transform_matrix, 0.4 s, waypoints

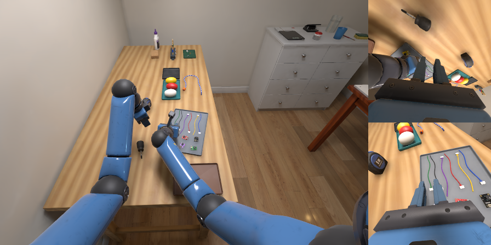R 736 -73 41, 79 -31 -53, -37 -93 0, 22. L 683 55 149, 26 -17 -95, 91 36 19, 22. Camera 110 -14 707, 69 -13 -72, -18 -98 0
right matrix: 0.497 -0.366 0.787 0.736 -0.194 -0.931 -0.310 -0.073 0.846 0.001 -0.533 0.041; gripper: 0.022
left matrix: -0.308 0.914 0.263 0.683 0.918 0.358 -0.169 0.055 -0.249 0.190 -0.950 0.149; gripper: 0.022

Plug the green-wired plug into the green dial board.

right matrix: 0.493 -0.372 0.786 0.739 -0.200 -0.928 -0.313 -0.075 0.846 -0.003 -0.532 0.034; gripper: 0.017
left matrix: -0.302 0.917 0.261 0.684 0.922 0.350 -0.163 0.055 -0.241 0.191 -0.952 0.149
